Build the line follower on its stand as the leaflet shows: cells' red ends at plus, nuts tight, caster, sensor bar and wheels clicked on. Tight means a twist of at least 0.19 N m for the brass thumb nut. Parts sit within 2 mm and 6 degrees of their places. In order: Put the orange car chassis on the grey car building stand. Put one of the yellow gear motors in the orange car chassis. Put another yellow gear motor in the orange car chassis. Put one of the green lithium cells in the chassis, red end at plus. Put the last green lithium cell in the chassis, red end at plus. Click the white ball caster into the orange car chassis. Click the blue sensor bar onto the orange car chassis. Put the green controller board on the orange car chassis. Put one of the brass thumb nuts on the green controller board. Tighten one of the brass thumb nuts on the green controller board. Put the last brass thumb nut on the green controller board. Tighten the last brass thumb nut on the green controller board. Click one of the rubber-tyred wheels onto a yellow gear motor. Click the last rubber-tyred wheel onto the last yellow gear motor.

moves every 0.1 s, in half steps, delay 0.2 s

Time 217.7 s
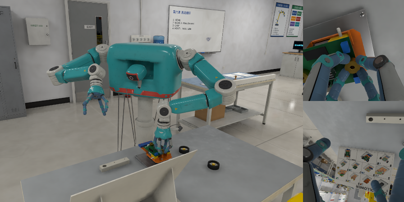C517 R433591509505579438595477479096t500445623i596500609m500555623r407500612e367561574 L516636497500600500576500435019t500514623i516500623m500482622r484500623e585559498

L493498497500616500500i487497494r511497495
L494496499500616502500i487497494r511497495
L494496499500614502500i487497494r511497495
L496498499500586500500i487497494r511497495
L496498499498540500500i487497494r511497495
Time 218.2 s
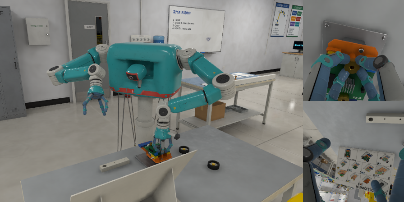C517 R433591509505579438595477479096t500445623i596500609m500555623r407500612e367561574 L516636496500600501478501402019t500514623i516500623m500481623r484500623e582552495

Li487496494r511496495
Li487496494r511496495
Li487496494r511496495
L500498500500500500500i487496494r511496495
Li487496494r511496495
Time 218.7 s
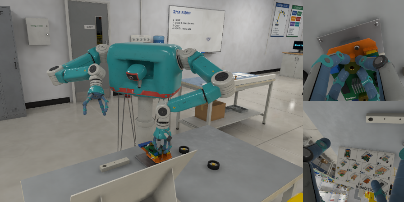C517 R433591509505579438595477479096t500445623i596500609m500555623r407500612e367561574 L516636497500600501452501412019t500513623i516500623m500481623r484500623e581552494

Li487496494r511496495
Li487496494r511496495
Li487496494r511496495
L500498500500500500500i487496494r511496495
Li487496494r511496495
Li487496494r511496495
Li487496494r511496495
Lt500496498i492497497m500510496r508497497
Lt500499499i498499499m500503499r502499499
Lt500501500i501500500m500499500r499500500
Lt500502500i502500500m500498500r498500500
L500498502t500503500i503500500m500497500r497500500
hold
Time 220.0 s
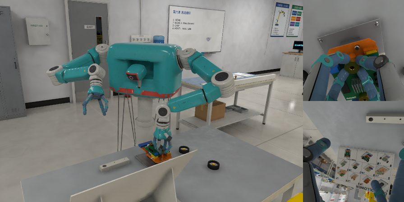C517 R433591509505579438595477479096t500445623i596500609m500555623r407500612e367561574 L516636496500600501452501412023t500515623i518500623m500479623r482500623e581551494

Li501500500r499500500
Lt500503500m500501500
L500492502m500503500
L498480500
L498472498498486500500
L500480500498446500500
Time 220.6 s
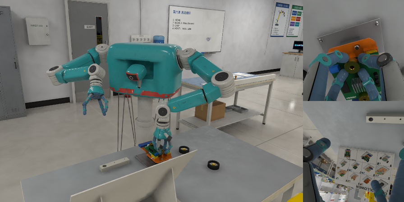C517 R433591509505579438595477479096t500445623i596500609m500555623r407500612e367561574 L515635497500600501452501412027t500519623i520500623m500479623r480500623e581551494

L500492502500408500500i501500500
L500496502500392500500r499500500
L500496502500390500500t500496500i495500500m500505500r505500500
L500496502500388500500i495500500
L500498502498388500500t500496500m500505500r505500500
